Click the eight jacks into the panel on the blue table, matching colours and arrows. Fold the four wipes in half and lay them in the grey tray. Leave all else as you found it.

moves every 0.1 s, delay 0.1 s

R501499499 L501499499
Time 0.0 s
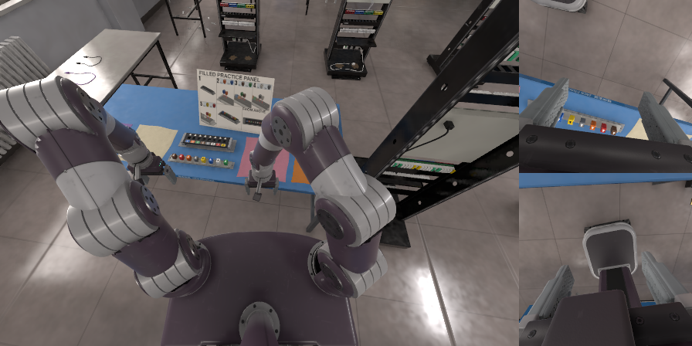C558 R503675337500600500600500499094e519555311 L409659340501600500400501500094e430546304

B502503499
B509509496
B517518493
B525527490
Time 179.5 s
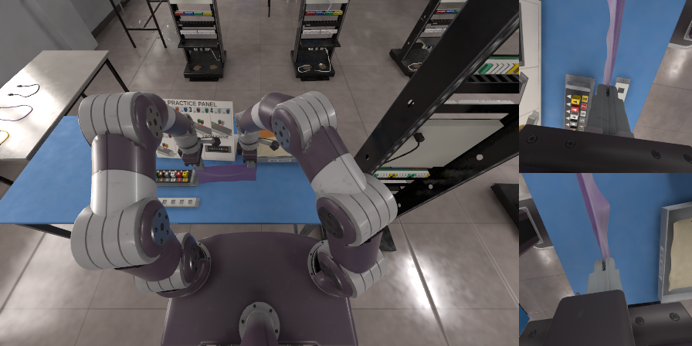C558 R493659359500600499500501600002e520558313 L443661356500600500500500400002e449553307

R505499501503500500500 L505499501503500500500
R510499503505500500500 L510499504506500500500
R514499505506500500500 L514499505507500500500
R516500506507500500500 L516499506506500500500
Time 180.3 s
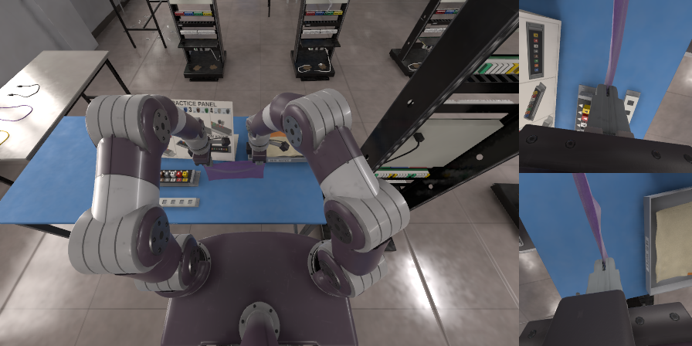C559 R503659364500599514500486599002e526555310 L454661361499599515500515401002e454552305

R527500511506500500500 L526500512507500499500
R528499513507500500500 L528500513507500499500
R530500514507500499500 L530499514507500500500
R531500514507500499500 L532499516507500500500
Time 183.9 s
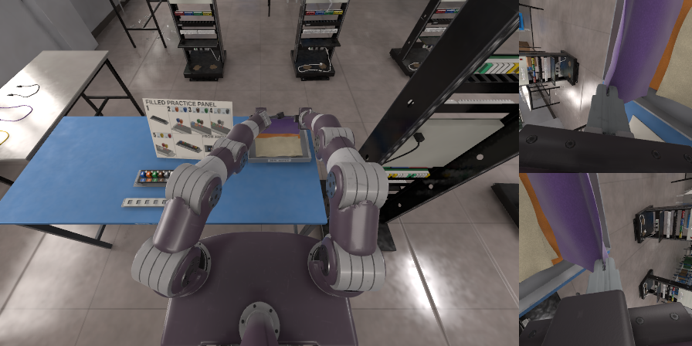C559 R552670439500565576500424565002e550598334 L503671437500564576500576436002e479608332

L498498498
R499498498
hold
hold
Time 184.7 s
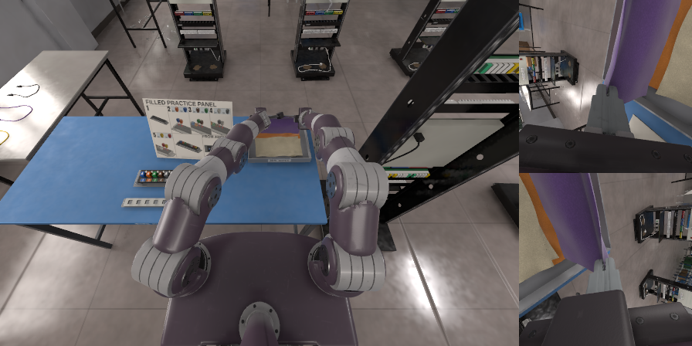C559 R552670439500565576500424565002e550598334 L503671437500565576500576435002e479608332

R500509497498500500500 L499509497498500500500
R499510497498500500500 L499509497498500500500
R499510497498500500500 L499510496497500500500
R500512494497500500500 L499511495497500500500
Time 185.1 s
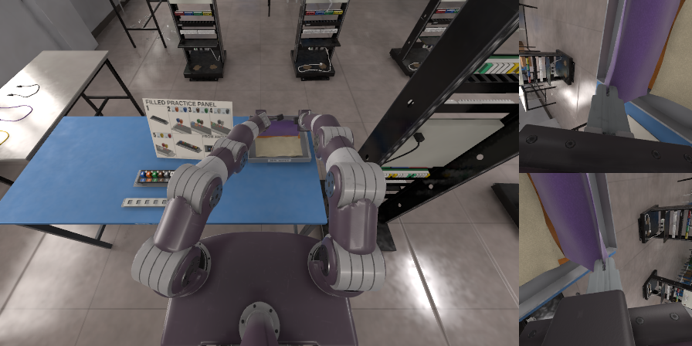C559 R552674438500568574500426568002e550599336 L503676436500568574500574432002e479609333

R500511492497500500500 L500512493498500500500
R500511490498500499500 L500511490498500500500
R500511487498500499500 L499511487497500499500
R499510486497500500500 L499511486497500499500
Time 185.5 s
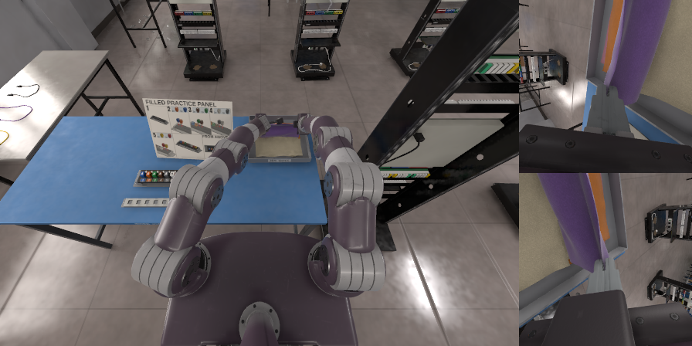C559 R552680435500571571500429571002e550600336 L503681433500571571500571429002e480610332

R499510485497500500500 L499510485497500500500
R500511485497500500500 L500511485497500500500
R500511484497500500500 L500511485498500500500
R500511484497500500500 L500512484498500500500
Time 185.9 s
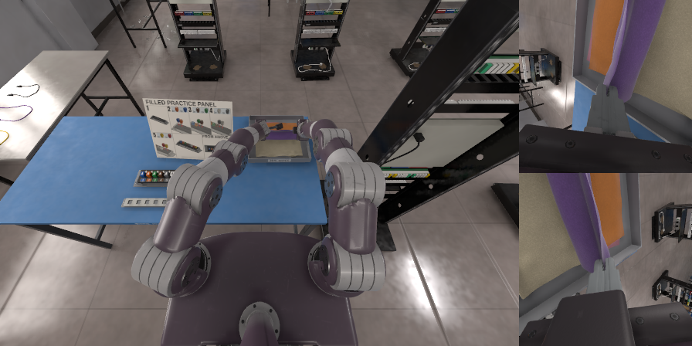C559 R552685429500574567500433574002e550601334 L503687427500574568500568426002e480610330

R500511484497500500500 L500511484497500500500
R500512483497500500500 L499512484497500500500
R500511484497500500500 L499511485497500500500e501499497
R500510485497500500500 L499511485497500500500e501499498
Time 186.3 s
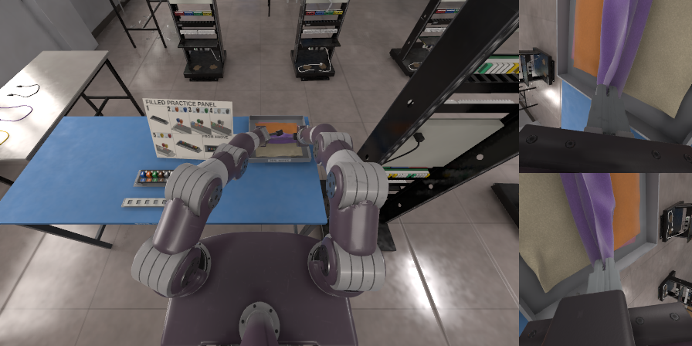C559 R552691422500577564500436577002e550602332 L503692420500576565500565424002e480610328

R500511485497500500500 L499511485497500500500e501501497
R500511485497500500500 L500511485497500500500e501503497
R499510486497500500500 L500510486497500500500
R499509486497500500500 L500509487497500500500
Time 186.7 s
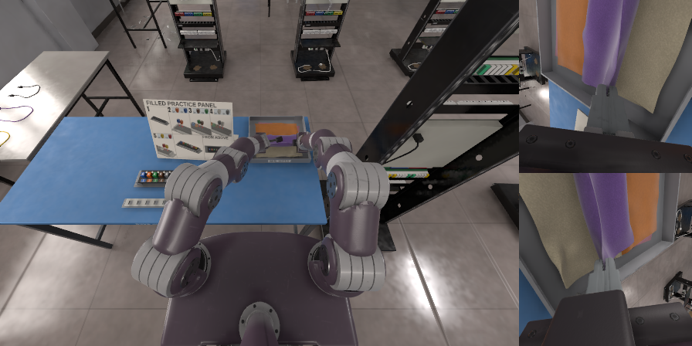C559 R552697417500579561500439579002e550604330 L503698415500579562500562421002e480612327

R500509487497500500500 L499509487497500500500
R500508488498500500500 L499508488497500500500
R500507489498500500500 L499507489497500500500
R500506490497500500500 L500507490497500500500
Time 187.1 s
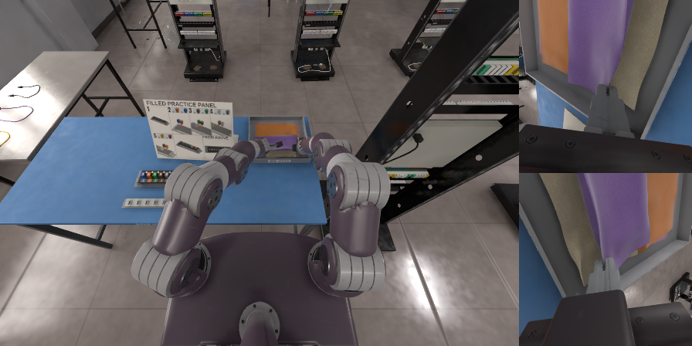C559 R552701412500582558500442582002e550605329 L503702410500581558500558419002e480612326

R500505491497500500500 L500506491497500499500
R500504492497500500500 L499505492497500499500
R500502495
L499500498
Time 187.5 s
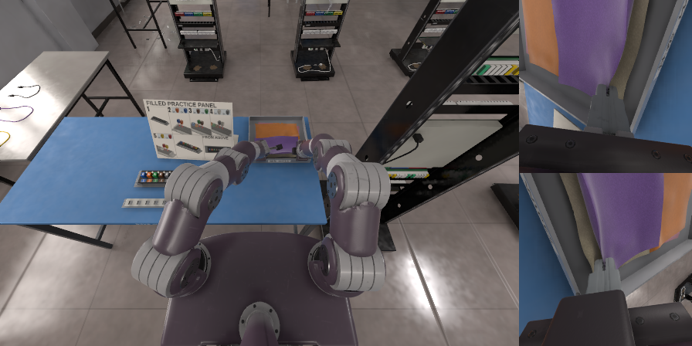C559 R552704409500584554500446584002e550605330 L503705407501584554500554416002e480612326

hold
R499499498
hold
hold
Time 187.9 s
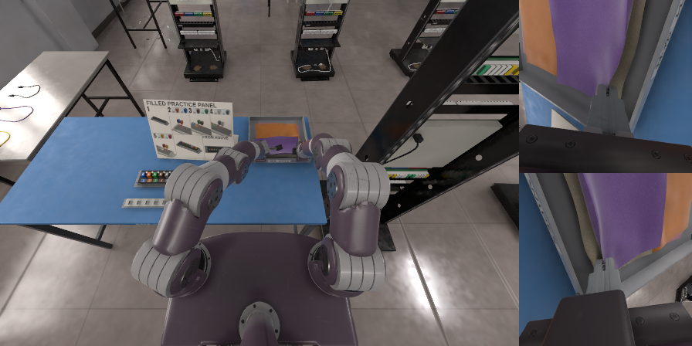C559 R552704409500584554500446584002e550605330 L503706407500584554500554416002e481612326

hold
R500498499500500500510 L499498499500500500510
R500497499500500500515 L499497498500500500515
R500494497499500500500 L499494497
R500491496498500500504 L500492495499500500504
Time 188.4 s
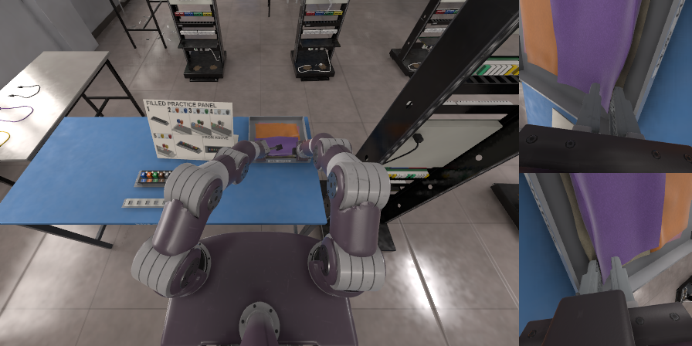C559 R552703408500584554501446584017e550603330 L503704406500584554500554416017e480611326

R500488493498500500500 L500489493497500500500
R500486491497500500504 L499486491496500500504
R500482489495500500500 L499482489496500500500
R500479488494500500505 L499479487495500500505
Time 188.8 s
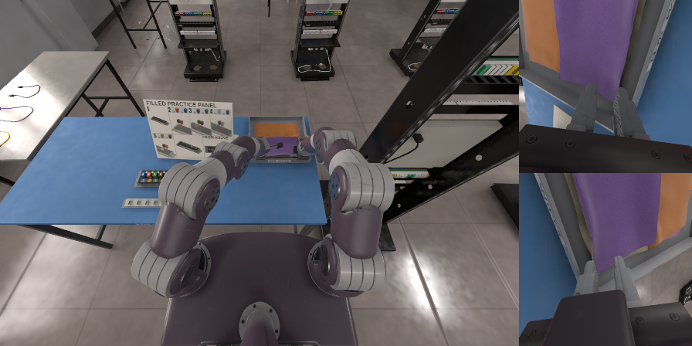C559 R552697405500587549501451587025e550594331 L503699403500587550500550413025e481602326

R500477486494500500500 L499477485493500500500
R500477486493500500500 L500477485492500500500
R500480484492500500500 L500481485492500500500
R500484484491500500500 L500485484492500500500
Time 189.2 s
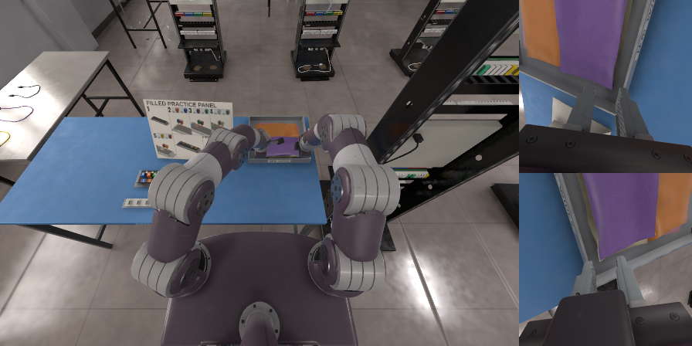C559 R552688399500591541501459591030e550582331 L503690397500591541500541409030e481590326

R500485483491500500500 L499486483491500500500
R500484481492500500510 L499485481491500500510
R501483477492500500500 L499484478491500500500
R502483475491500499511e501480495 L499484475492500500511e499492498
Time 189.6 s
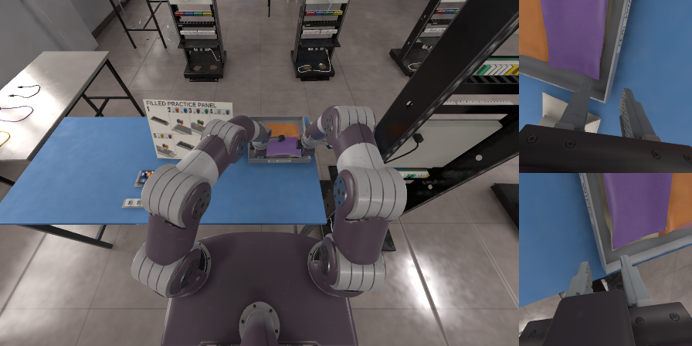C559 R552682391500596529501471596040e550575328 L503683389500596529500529404040e480582324

R504484472491500499500 L499485473492500500500
R505487470491500500511 L498486471491500500511
R508490469491500500500 L497490468491500500500
R510492468491500500510 L497492467491500500510
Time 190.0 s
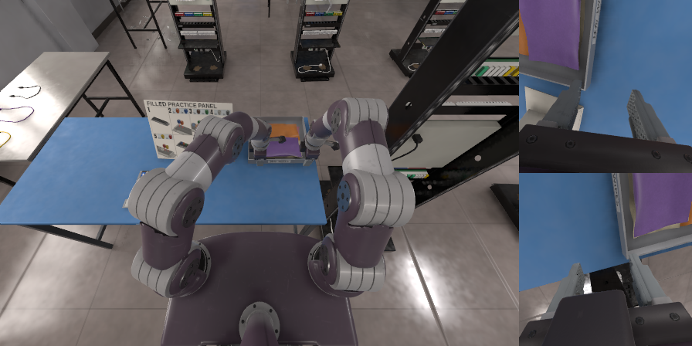C559 R555677379500599517501483599062e552568324 L502679377500599517500517401062e479576319

R512494467492500500500 L496494466491500500500
R513495467492500500511 L496496466491500500511
R512496468491500500500 L496497467491500500500
R512497468491500500511 L496497468492500500511
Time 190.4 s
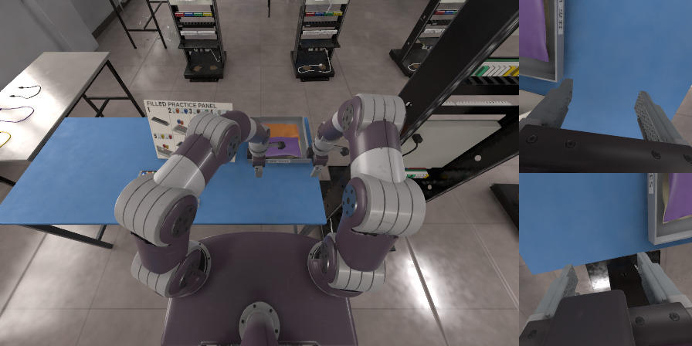C559 R560675367500600506501494600083e554564321 L501677365500600506500506400083e478571316

R511497470 L496497469495500500500
R510497471498500500500 L496497470
R510496473 L497497472499500500500
R509496475 L497497474
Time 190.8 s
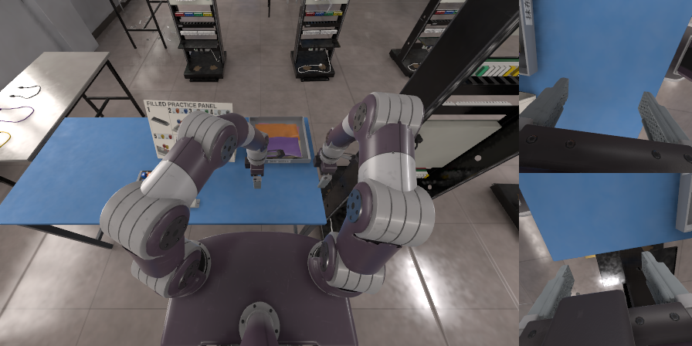C558 R565674353500600500501500600094e558559315 L499675351500600501500501400094e477565309

R508497479 L497498478
R507498482 L497498481
R503498489 L498499488
hold
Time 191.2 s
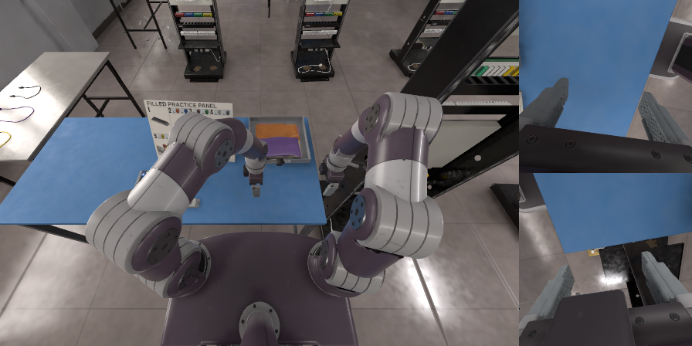C558 R568673346500600500501500600094e559557312 L498675344500600500500500400094e476563306

hold
L499499500
hold
hold
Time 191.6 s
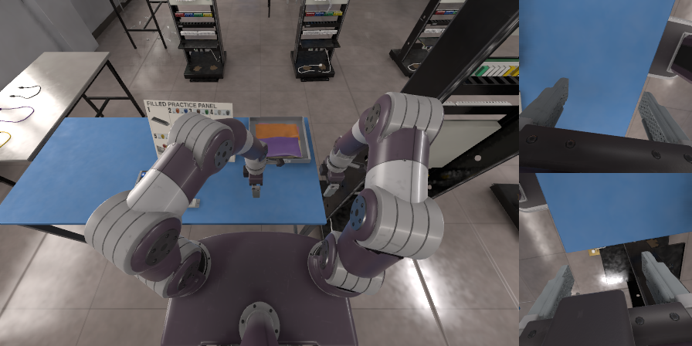C559 R568673345500600500501500600094e559556311 L498675343500600500500500400094e476562305

R500499499
hold
hold
hold
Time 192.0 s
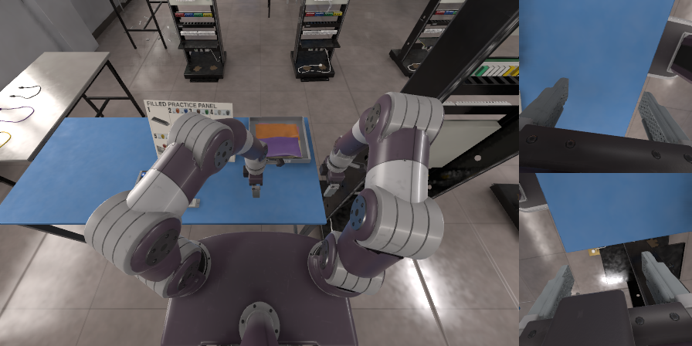C558 R568673346500600500501500600094e559556311 L498675343500600500500500400094e476562305

hold
hold
hold
hold
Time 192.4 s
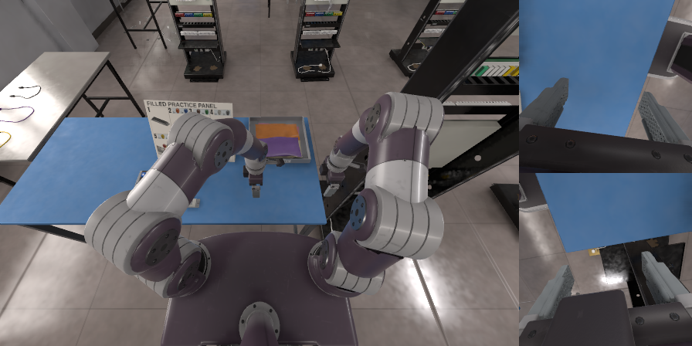C558 R568673346500600500501500600094e559556311 L498675343500600500500500400094e476562305

done
